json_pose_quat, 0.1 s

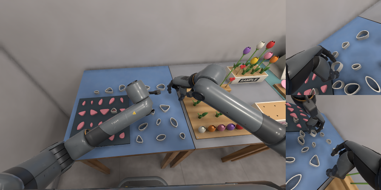R 516 -181 113, -1 1 -100, 84 54 0, 30, tips 17 14 123, 26 78 125, 6 44 75, -13 40 66. L 536 19 58, 1 0 -100, -97 -24 -1, 16, tips 16 -24 123, 26 -70 124, 6 -44 68, -13 -40 60. Base. Head -2 52. Camera 125 -3 617, 61 -2 -79, -3 -100 0
{"right": {"position": [0.516, -0.181, 0.113], "rotation": [0.006, -0.479, -0.878, -0.001], "gripper": 0.030, "thumb": [0.017, 0.014, 0.123], "index": [0.026, 0.078, 0.125], "middle": [0.006, 0.044, 0.075], "ring": [-0.013, 0.040, 0.066]}, "left": {"position": [0.536, 0.019, 0.058], "rotation": [0.002, -0.786, 0.618, -0.002], "gripper": 0.016, "thumb": [0.016, -0.024, 0.123], "index": [0.026, -0.070, 0.124], "middle": [0.006, -0.044, 0.068], "ring": [-0.013, -0.040, 0.060]}, "base": [0.000, 0.000, 0.000], "head": [-0.030, 0.909]}

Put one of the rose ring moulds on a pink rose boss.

{"right": {"position": [0.521, -0.170, 0.111], "rotation": [0.007, -0.479, -0.878, -0.001], "ring": [-0.013, 0.040, 0.067]}, "left": {"position": [0.529, 0.035, 0.064], "rotation": [0.002, -0.752, 0.659, -0.002], "gripper": 0.001, "thumb": [0.017, -0.028, 0.123], "index": [0.026, -0.066, 0.124], "middle": [0.006, -0.044, 0.067], "ring": [-0.013, -0.041, 0.059]}, "head": [-0.033, 0.908]}
